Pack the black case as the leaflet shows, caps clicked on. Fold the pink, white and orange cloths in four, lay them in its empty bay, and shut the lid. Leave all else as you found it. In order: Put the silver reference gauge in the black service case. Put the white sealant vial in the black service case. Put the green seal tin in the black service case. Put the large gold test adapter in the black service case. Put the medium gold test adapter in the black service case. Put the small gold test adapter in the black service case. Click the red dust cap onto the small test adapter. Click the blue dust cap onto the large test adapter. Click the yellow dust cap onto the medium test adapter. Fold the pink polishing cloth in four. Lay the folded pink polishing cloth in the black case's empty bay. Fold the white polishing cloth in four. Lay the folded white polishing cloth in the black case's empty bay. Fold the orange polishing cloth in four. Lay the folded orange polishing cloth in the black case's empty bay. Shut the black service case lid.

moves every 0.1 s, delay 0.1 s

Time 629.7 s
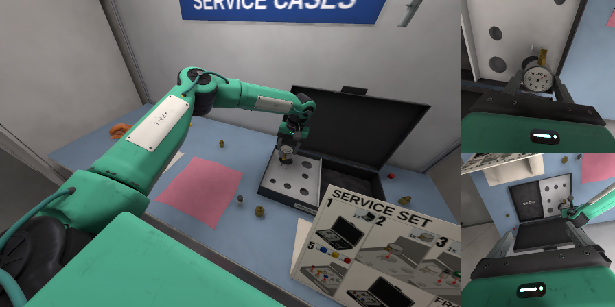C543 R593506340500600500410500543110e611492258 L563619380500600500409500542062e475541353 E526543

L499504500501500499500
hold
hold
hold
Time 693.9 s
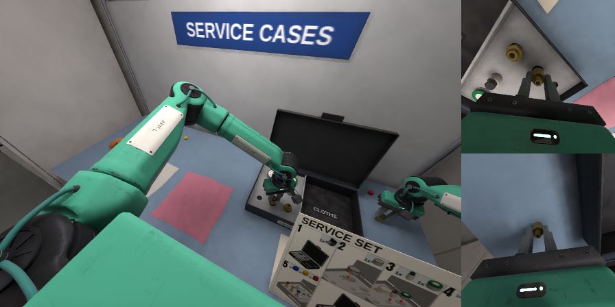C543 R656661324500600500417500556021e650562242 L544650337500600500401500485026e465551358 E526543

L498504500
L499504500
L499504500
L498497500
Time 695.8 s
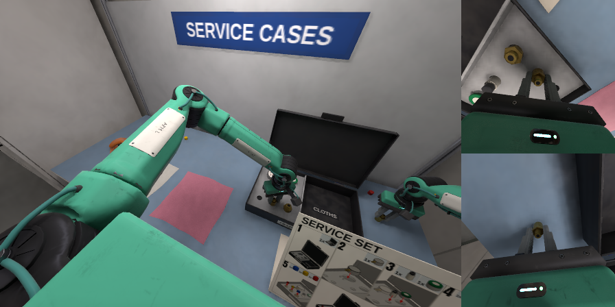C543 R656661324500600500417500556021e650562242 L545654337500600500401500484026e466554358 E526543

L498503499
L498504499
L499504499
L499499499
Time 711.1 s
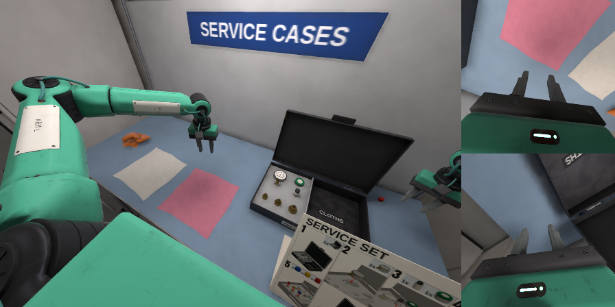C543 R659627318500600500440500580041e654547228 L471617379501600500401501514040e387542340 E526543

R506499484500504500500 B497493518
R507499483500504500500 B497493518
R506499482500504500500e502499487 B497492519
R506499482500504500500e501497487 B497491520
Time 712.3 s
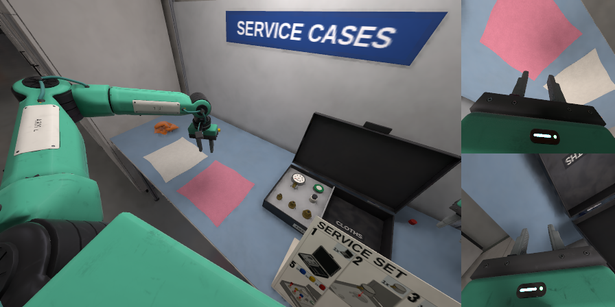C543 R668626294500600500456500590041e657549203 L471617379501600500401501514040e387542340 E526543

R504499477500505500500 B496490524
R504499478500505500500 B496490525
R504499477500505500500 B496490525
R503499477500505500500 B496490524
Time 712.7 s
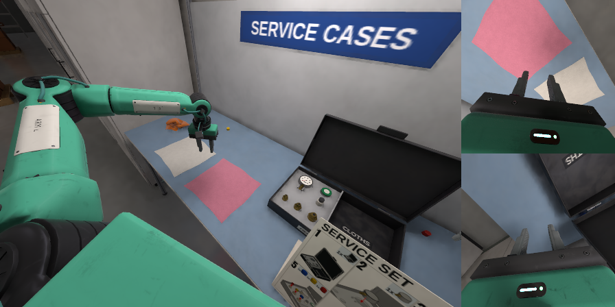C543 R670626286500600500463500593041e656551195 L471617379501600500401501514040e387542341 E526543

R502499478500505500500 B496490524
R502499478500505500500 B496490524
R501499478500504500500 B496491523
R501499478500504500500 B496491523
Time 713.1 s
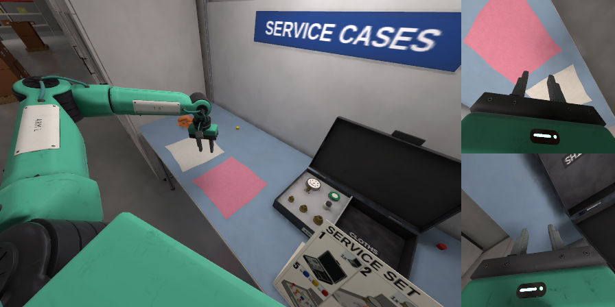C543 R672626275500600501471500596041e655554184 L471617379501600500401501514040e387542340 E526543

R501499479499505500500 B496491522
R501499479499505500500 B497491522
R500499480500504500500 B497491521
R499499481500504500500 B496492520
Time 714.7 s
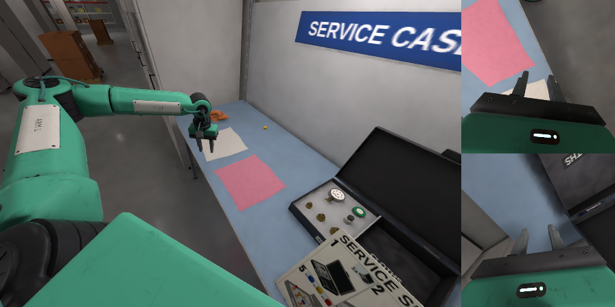C543 R672626248500600500491500600041e645564159 L471617379501600500401501514040e387542341 E526543

R498499494500501500500 B499498506
R498499496 B499498504
R499499497 B499499503
hold
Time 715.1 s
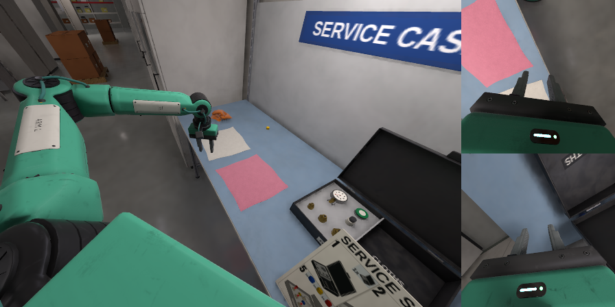C543 R672626246500600500492500600041e643564157 L471617379501600500401501514040e388542342 E526543

hold
hold
E498500
E483500
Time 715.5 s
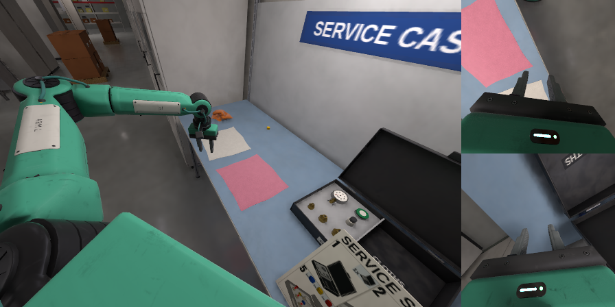C543 R672626246500600500492500600041e644564157 L471617379501600500401501514040e387542341 E526543

E455500
E422500
E391500
E369500
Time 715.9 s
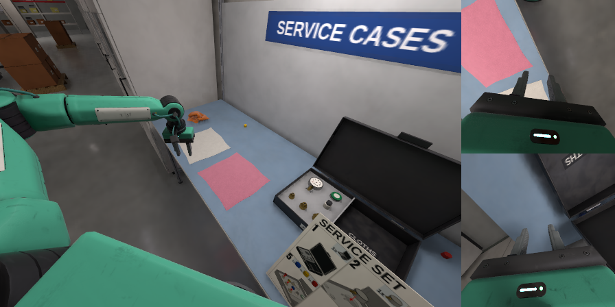C543 R661626293500600500465500594041e658564200 L431617366501600500401501486040e361542306 E510543

E357500
E358500
E371500
E395500
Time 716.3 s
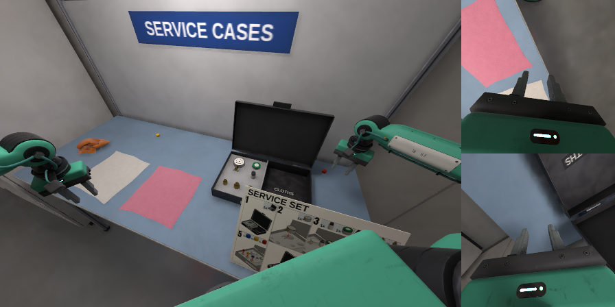C543 R605626368500600500421500562041e651564287 L371617311501600500422501437040e342542224 E478543

E427500
hold
hold
hold
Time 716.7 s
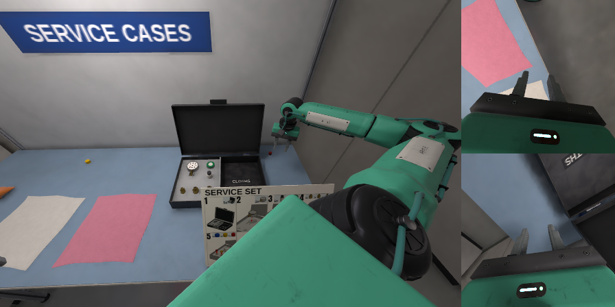C543 R557626394500600500406500535041e626564331 L352617268500600500445501416040e351542176 E460543

hold
hold
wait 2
R500500503
R500501509500499500500
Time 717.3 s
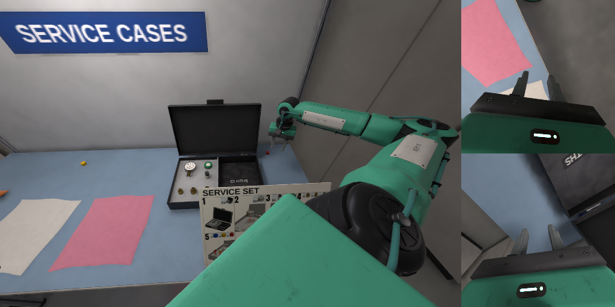C543 R556626395500600500406500534041e625564333 L352617266500600500446501416040e352542174 E460543

R500503519500498500500
R500505528500497500500
R501507535500496500500
R501508539501496500500
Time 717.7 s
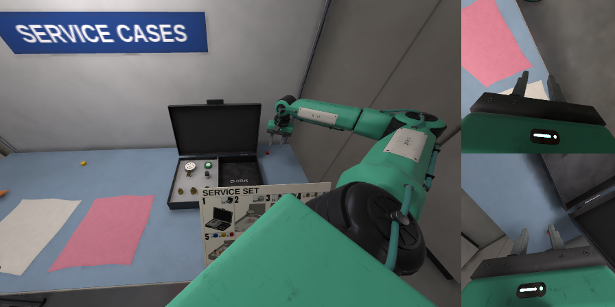C543 R556629407500600500404500529041e619561340 L352617266500600500446501416040e352542174 E460543

R500509540501496500500
R500511539501496500500
R500519533500497500500
R500527524500498500500
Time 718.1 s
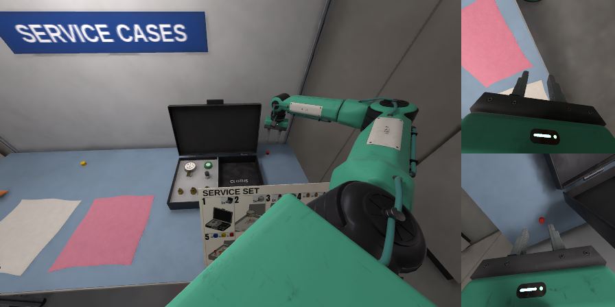C543 R555634422500600500403500524041e611558348 L352617266500600500446501416040e352542174 E460543

R501531513
R501530503501499500500e487502509
R501522499e491501505
R500513498501500500500e494501504
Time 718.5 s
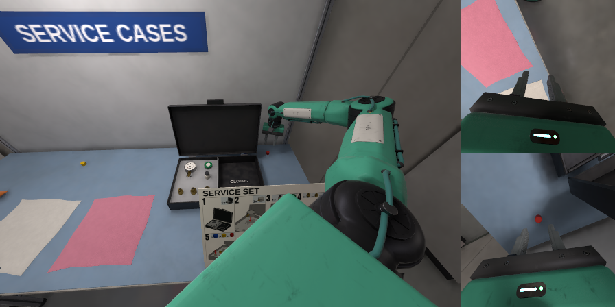C543 R556649428500600499403500523041e602558355 L352617266500600500446501416040e352542174 E460543

Re496501503
hold
hold
hold
R500503499
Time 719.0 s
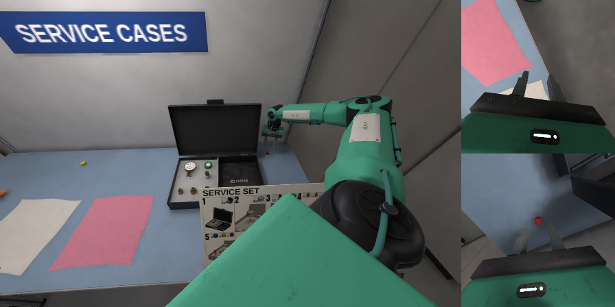C543 R556650428500600500403500523041e602558355 L352617266500600500446501416040e352542174 E460543

R500508499
R501515499
R501520500501500500496
R500522500
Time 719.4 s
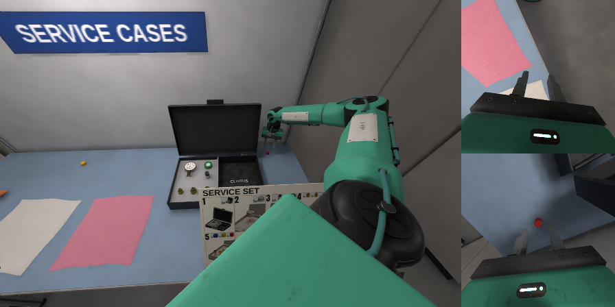C543 R556655428500600500403500523041e600560357 L352617266500600500446501416040e352542174 E460543

R499521499500500500496
R500516499
R500510499
R501504498
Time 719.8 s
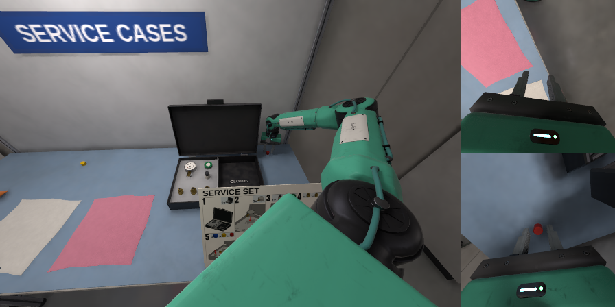C543 R556664428500600500403500523036e597562358 L352617266500600500446501416040e352542174 E460543

hold
hold
hold
hold
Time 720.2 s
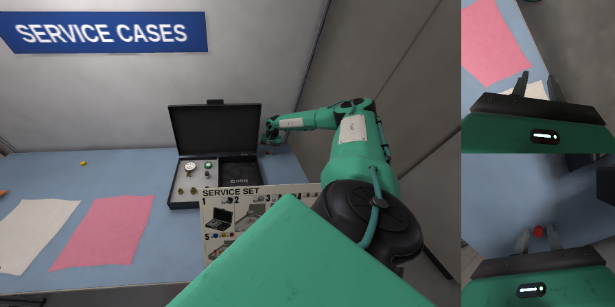C543 R556665428500600500403500523036e597562358 L352617266500600500446501416040e352542174 E460543

hold
R499498499
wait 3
R500499499500500500492
hold
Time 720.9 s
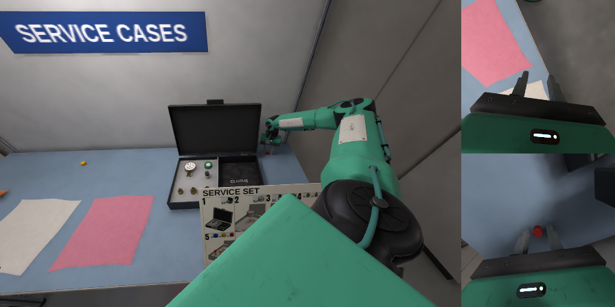C543 R556665428500600500403500523036e597562359 L352617266500600500446501416040e352542174 E460543

R500498499500500500492
R500498499500500500492
R500498499501500500492
R500499499501500500492
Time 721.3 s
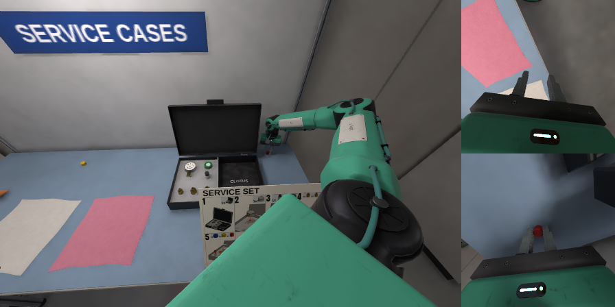C543 R555665428500600500403500523020e597562359 L352617266500600500446501416040e352542174 E460543

R501499499500500500500
R500499498500500500492
hold
R500499499
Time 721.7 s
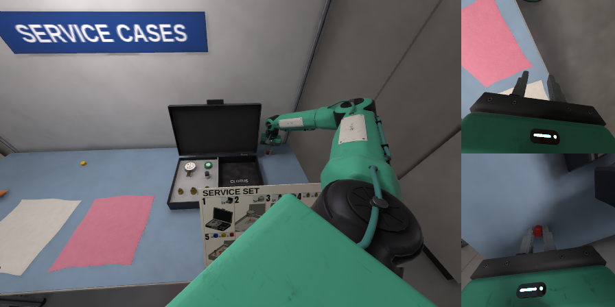C543 R555665428500600501403500523019e597562358 L352617266500600500446501416040e352542174 E460543

hold
hold
R500494499
R500488499
R501477498
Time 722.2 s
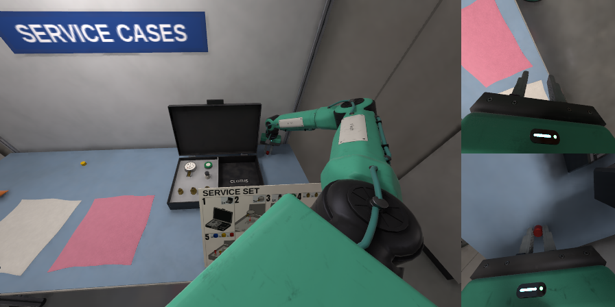C543 R556663428500600501403500523019e598561358 L352617266500600500446501416040e352542174 E460543

R500468497
R500461494
R500459489
R499466477
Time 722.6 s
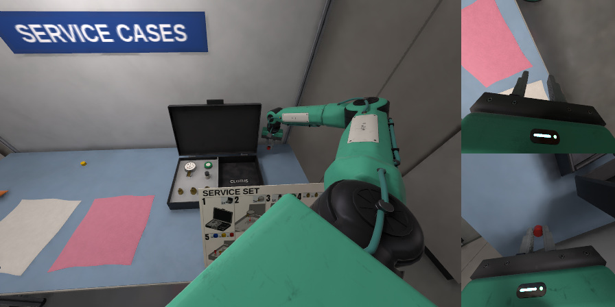C543 R556651427500600501403500523019e603559354 L352617266500600500446501416040e352542174 E460543

R498475465
R498484458
R497490454
R496492454
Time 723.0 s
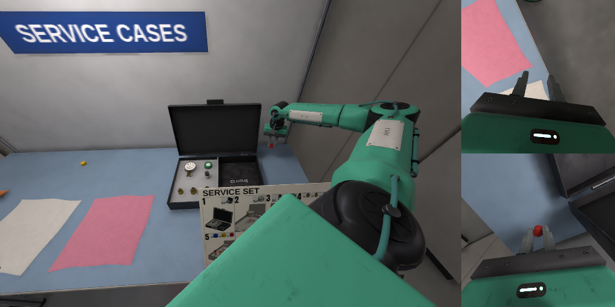C543 R555640414500600501403500523019e614559345 L352617266500600500446501416040e352542174 E460543

R493493455
R485494458
R476495463499501500500
R467497471499502500500
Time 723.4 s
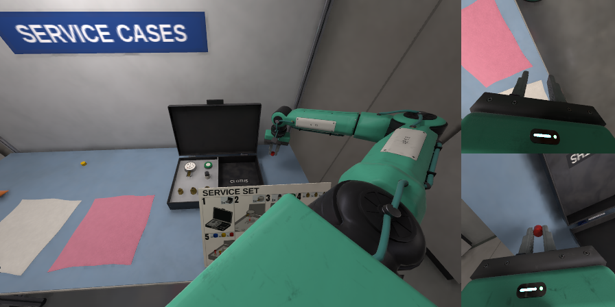C543 R550637393500600501403500523019e621561337 L352617266500600500446501416040e352542174 E460543

R461499479
R457499484500501500500
R457499485500502501500
R457499485500502501500e471491527 Le500500500
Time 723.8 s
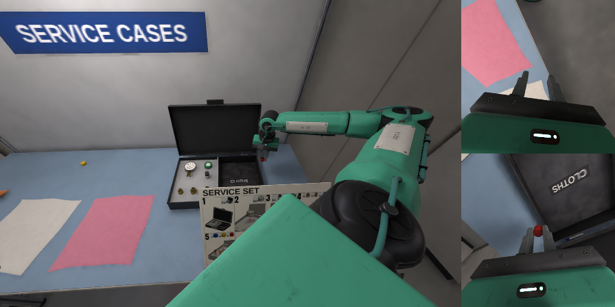C543 R535636385501600501403500525019e616560343 L352617266500600500446501416040e352542174 E460543

R458499486500502500500
R457497487500502500500
R457499485
R457499486500501501500
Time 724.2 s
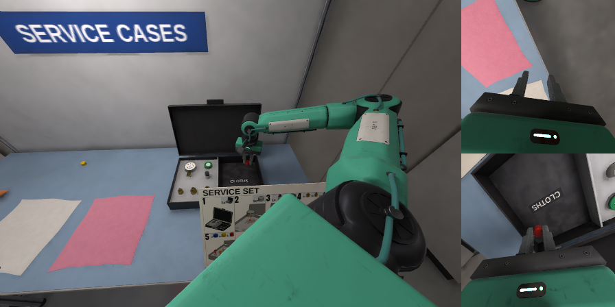C543 R516636379501600500404501528019e603556355 L352617266500600500446501416040e352542174 E460543

R457499486500502501500
R457499485500502501500e459493521
R458499486500502501500e457492519
R458499485500502500500
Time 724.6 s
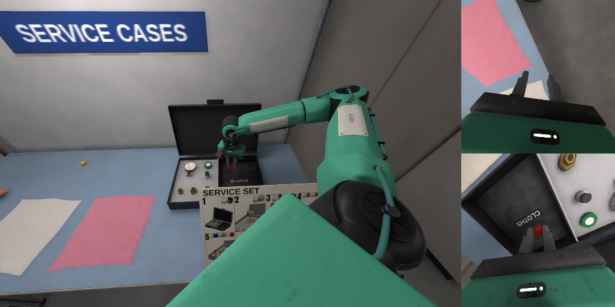C543 R497636372500600500405500531019e586553364 L352617266500600500446501416040e352541174 E460543

R458499484500502500500
R458500484500502501500
R459500483500502501500
R459500482500503501500e454497508
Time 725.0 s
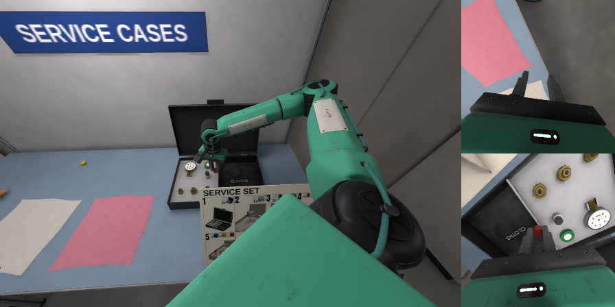C543 R476637365500600499406500534019e562552372 L352617266500600500446501416040e352542174 E460543

R459500481500503500500
R460500482501503500500
R460501481
R459500482500502501500
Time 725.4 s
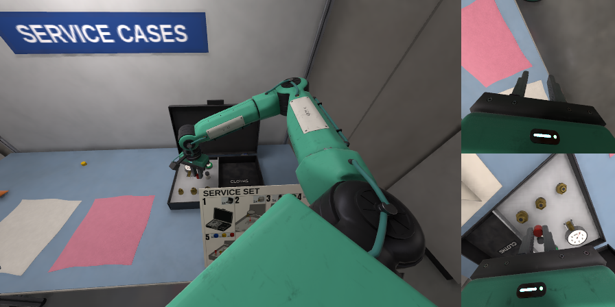C543 R458637357501600500408501538019e542552374 L352617266500600500446501416040e352542174 E460543

R461501483500503501500
R469507485e464503496
R479513489500502501500
R490513495
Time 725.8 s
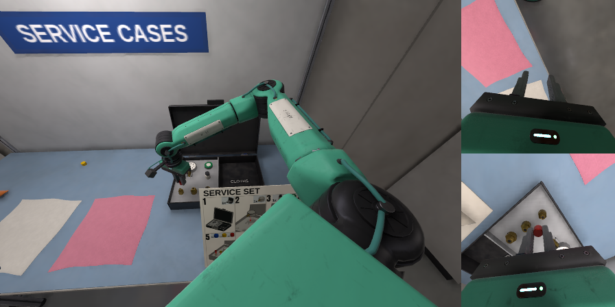C543 R442639350500600500409500541019e526554372 L352617266501600500446501416040e353542174 E460543

R498511499
R502506500
hold
hold
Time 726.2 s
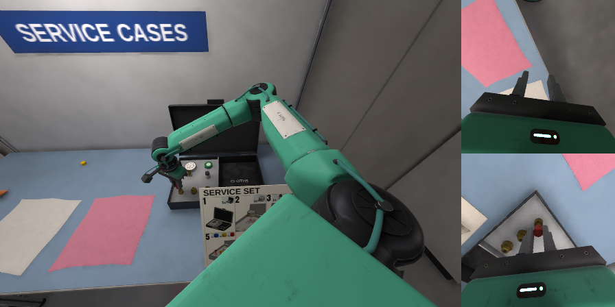C543 R440643349500600500409500542019e525555372 L352617266500600501446501416040e353541174 E460543

hold
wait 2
R502499500
R502500500
R502500500
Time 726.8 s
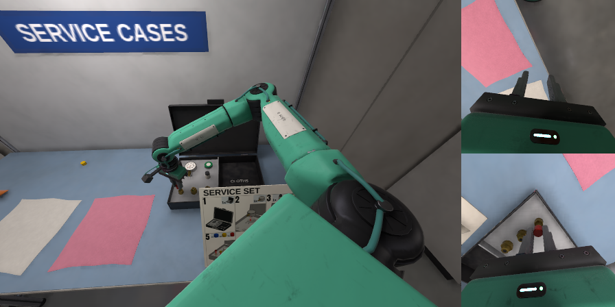C543 R441643349500600500409500542019e525555372 L352617266501600501446501416040e353541174 E460543

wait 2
R501499500
R501501501
R502503502
R502504502
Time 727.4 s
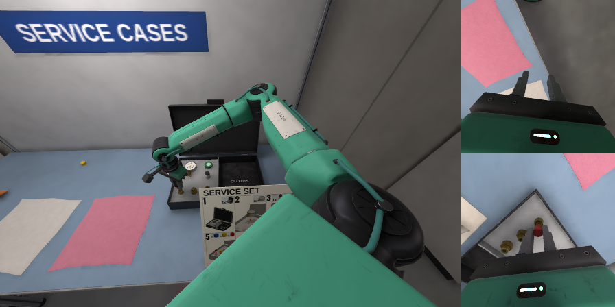C543 R441644350500600500409500542019e525556372 L352617266501600501446501416040e353541174 E460543

R502504502
R501505501
R501505500
R501504499
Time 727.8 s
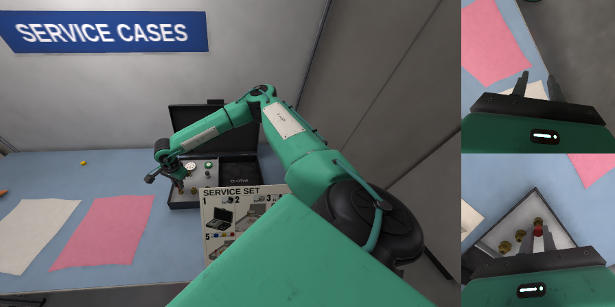C543 R441647351500600500409500542019e525557372 L352617266501600501446501416040e353541174 E460543

R501503499
R501503499
R502503500
R502504500
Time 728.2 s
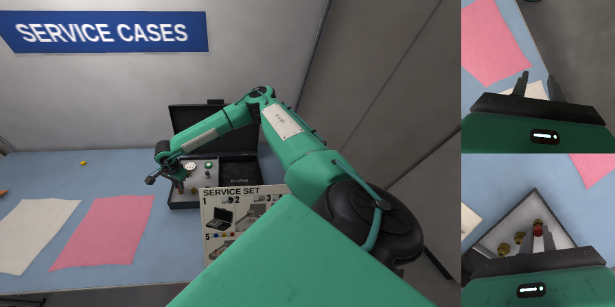C543 R441648350500600500409500542019e525558372 L352617266501600501446501416040e353541174 E460543

R501504500
R501503500
R501503500
R501504500
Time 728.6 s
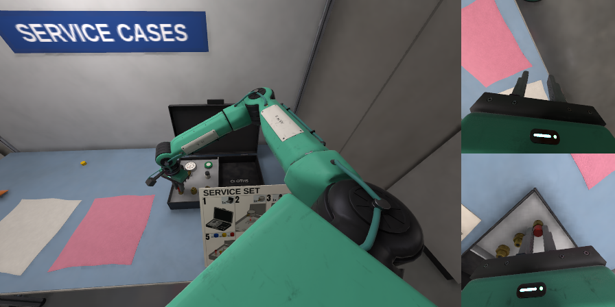C543 R441650350500600500409500542019e525560372 L352617266501600501446501416040e353541174 E460543

R501504500
R502506500
R501499500
hold
